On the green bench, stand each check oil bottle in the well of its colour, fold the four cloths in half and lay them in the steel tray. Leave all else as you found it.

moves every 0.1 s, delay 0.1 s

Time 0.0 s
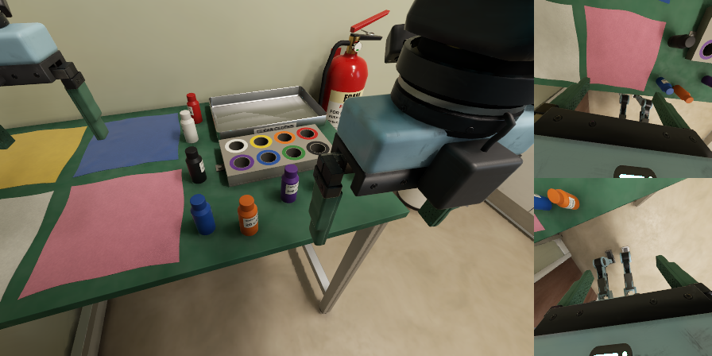C545 R525555278500600500599500516110e591536298 L427552312500600500599500516110e382531259 E490545

hold
E500493
E500475
E500447
E500417
E526415
E576441
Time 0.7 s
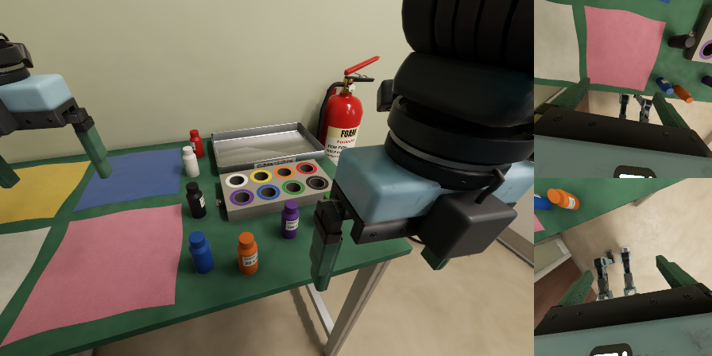C529 R526562276500600500599500514110e592543295 L428559313500600500599500514110e383538260 E491529

E624471
E622522
E580580
E537622
E512635
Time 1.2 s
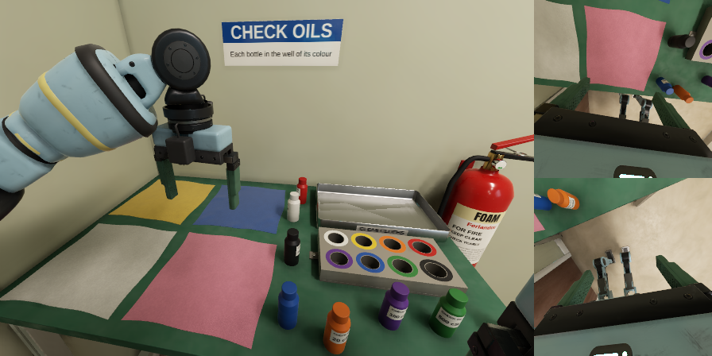C534 R546560257500600500594500466110e614541243 L477557335500600500594500467110e412536310 E519534

E504624
E501600
E500571
hold
hold
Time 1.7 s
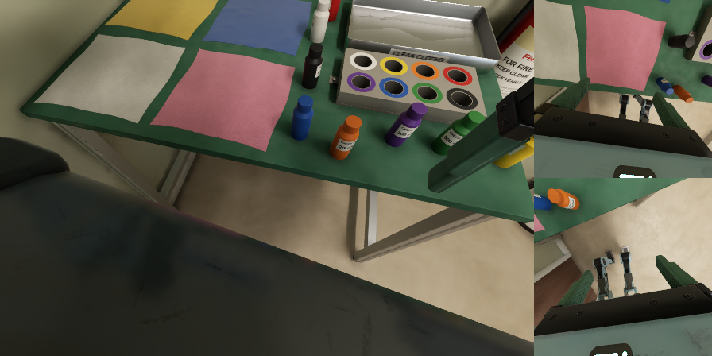C568 R547546262500600500593500465110e615527246 L479543341500600500594500465110e414522316 E520568

hold
hold
hold
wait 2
B502500500
B510502500
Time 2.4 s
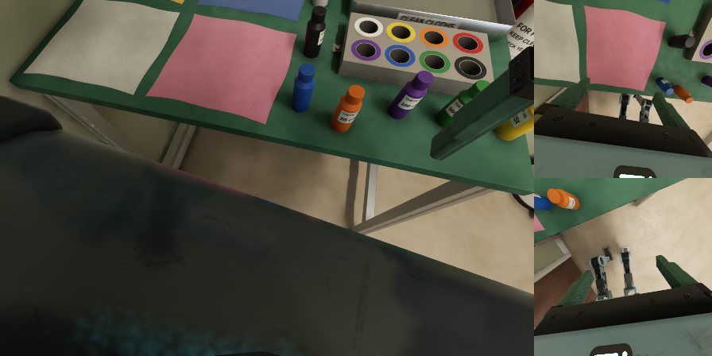C569 R547546262500600501594500465110e615527247 L479543341500600500594500465110e414522317 E520569

B523505500
B537507500
B548509500
B556511501
B559512501
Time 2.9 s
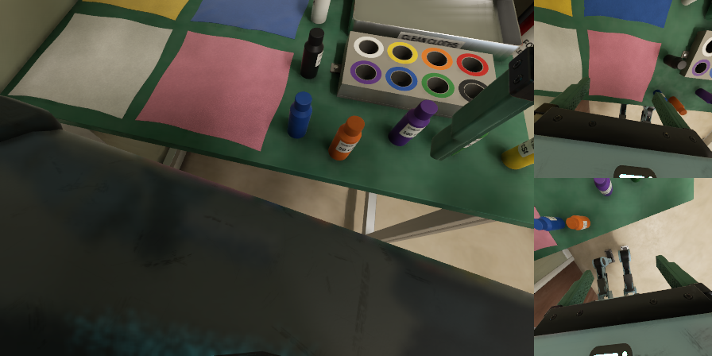C569 R547546262500600501594500465110e614527247 L479543341500600500594500465110e414522317 E520569

B559512500
B554511500
B546509500
B534506500
B520504500
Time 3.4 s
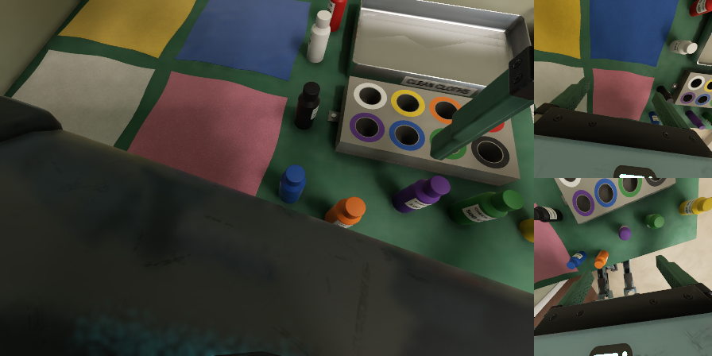C569 R547546262500600500594500465110e614526246 L479543341500600499594500465110e414521316 E520569

hold
hold
hold
hold
hold
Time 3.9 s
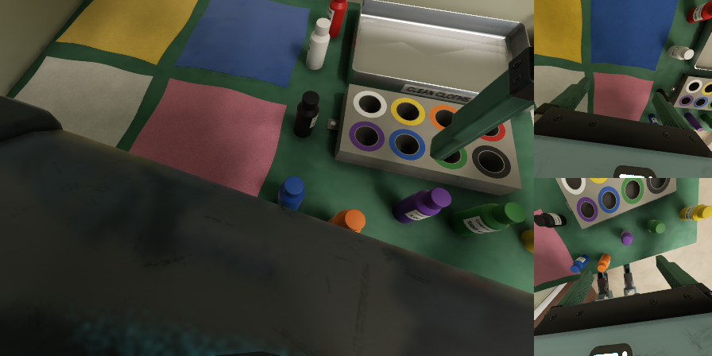C569 R547546262500600500594500465110e614527247 L479543341500600500594500465110e414522317 E520569

hold
hold
hold
E500489
E500464
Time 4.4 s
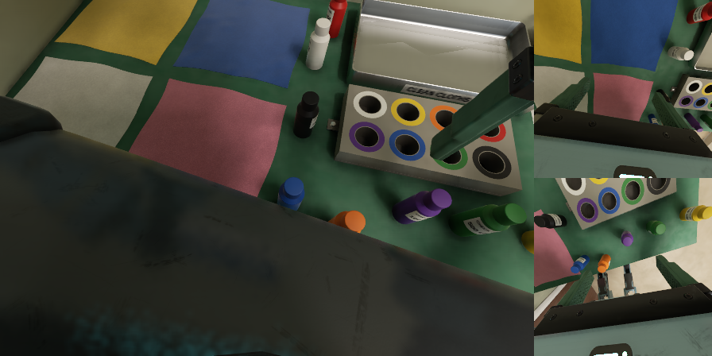C569 R547546262500600500594500465110e615527247 L479543341500600500594500465110e414522317 E520568

E500430
E469430
E425452
E393478
E389493
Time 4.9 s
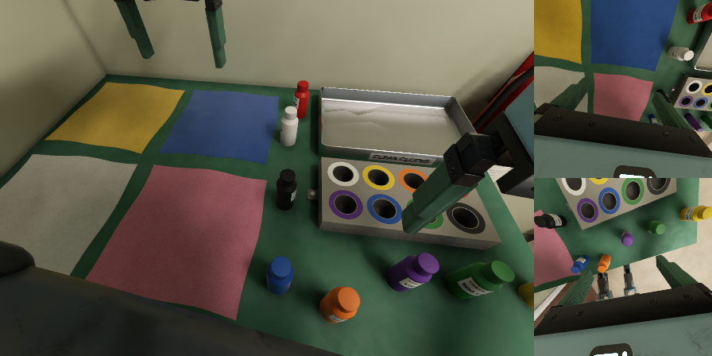C553 R536552272500600500600500494110e604533277 L447549327500600500600500494110e392528284 E503552

E410498
E444499
hold
hold
hold
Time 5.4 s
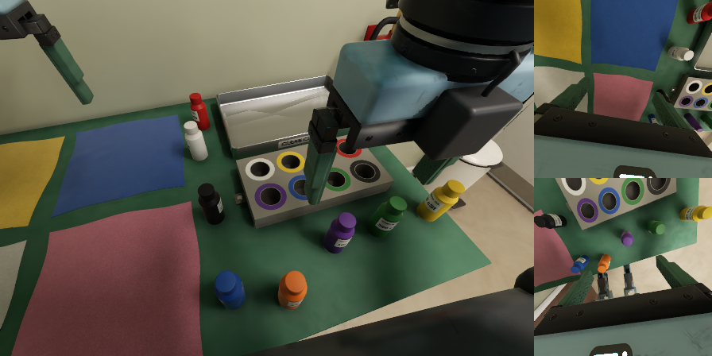C552 R523552280500600500598500519110e588533302 L424549311500600500598500520110e381528256 E488552

hold
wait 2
R506502503500500500497e511497496
R514504506500499500491e524494490
R523506509500498500500e535494485
R529508512500498500493e542494479
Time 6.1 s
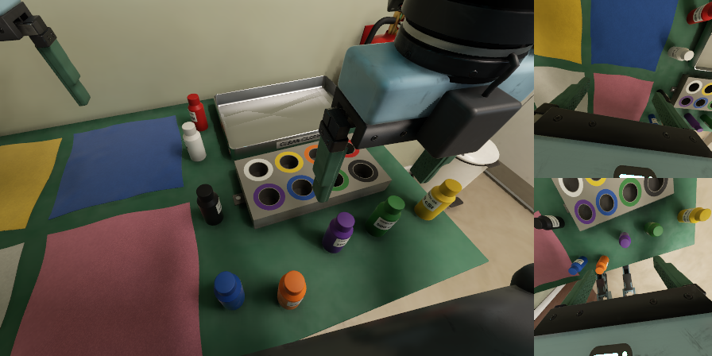C552 R527554281500600500598500520101e597531298 L424549311500600500598500520110e381528255 E488552

R534510515500498500500e548493472
R538511516500497500493e549495467
R539510517500497500500e546497465
R539511516500497500493e538503467
R539511517500497500500
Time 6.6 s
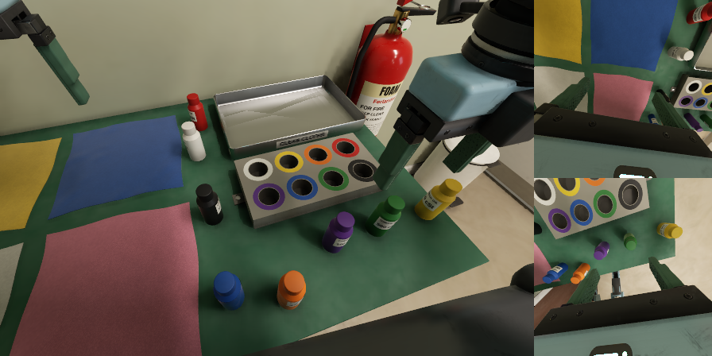C552 R548560291500600500597500526080e621530281 L424549311500600500598500520110e381528256 E488552

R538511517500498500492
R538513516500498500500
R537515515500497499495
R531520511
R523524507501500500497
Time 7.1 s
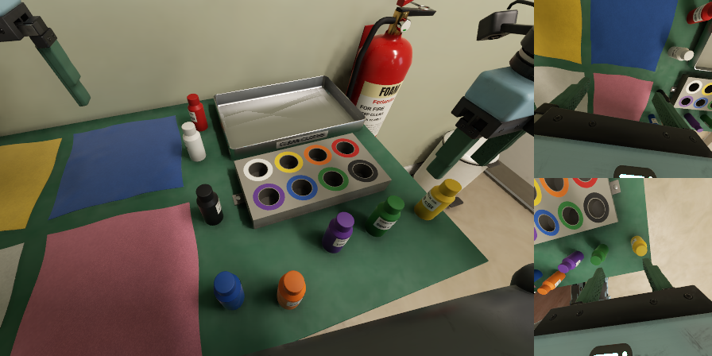C552 R568568299500600499595500530067e634538267 L424549311500600500598500520110e381528256 E488552

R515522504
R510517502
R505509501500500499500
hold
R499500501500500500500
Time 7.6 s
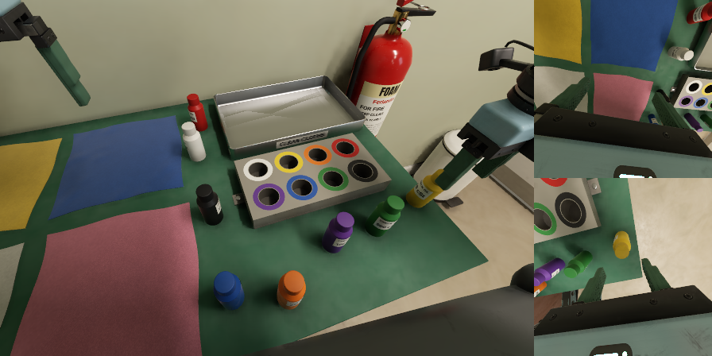C552 R573575300500600500595500530064e637541261 L424549311500600500598500520110e381528256 E488552

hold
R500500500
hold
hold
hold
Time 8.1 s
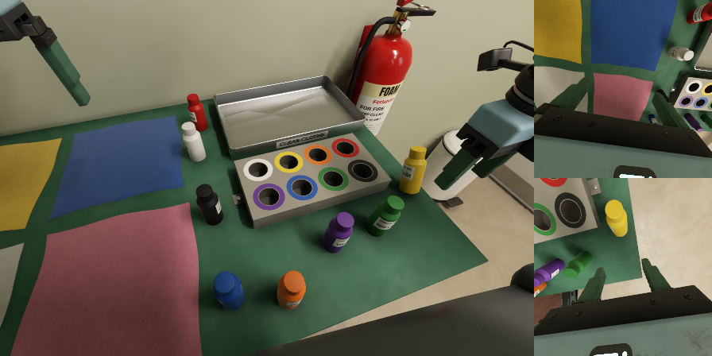C552 R573575300500600500595500530064e637541261 L424549311500600500598500520110e381528255 E488552

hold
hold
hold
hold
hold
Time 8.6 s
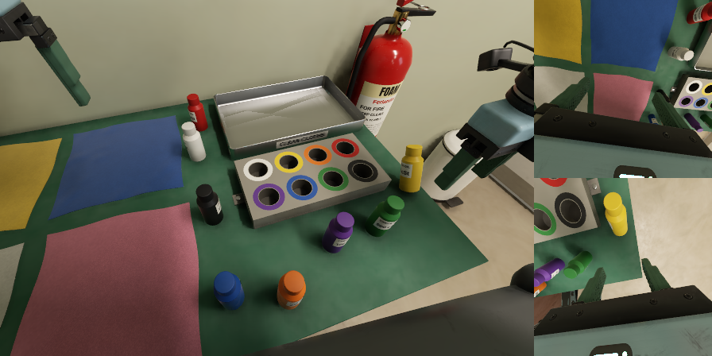C552 R573575300500600500595500530064e637541261 L424549311500600500598500520110e381528256 E488552

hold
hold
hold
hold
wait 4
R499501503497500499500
